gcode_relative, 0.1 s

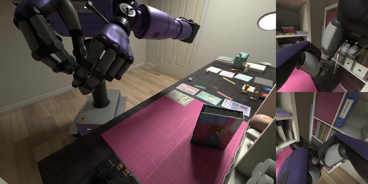R 858 264 348, 15 32 -93, 92 -39 1, 8, tips 26 62 217, 42 94 219, 11 99 219, -17 76 98, -38 73 89. L 864 280 294, 45 -52 -73, -87 -43 -23, 35, tips 27 -50 217, 41 -109 219, 11 -114 219, -17 -70 110, -37 -69 99. Camera 1225 467 487, -84 -1 -54, -3 100 2

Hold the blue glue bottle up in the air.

T1 G91 G1 X-0.5 Y-0.2 Z0.1 A-1.5 B-3.0 C10.3 S0.0
T2 G91 G1 X0.0 Y0.0 Z0.0 A0.0 B0.0 C0.0 S19.9
T2 M100 (ring) 0.0 0.0 -1.2
T2 M100 (little) 0.0 -0.2 -1.0
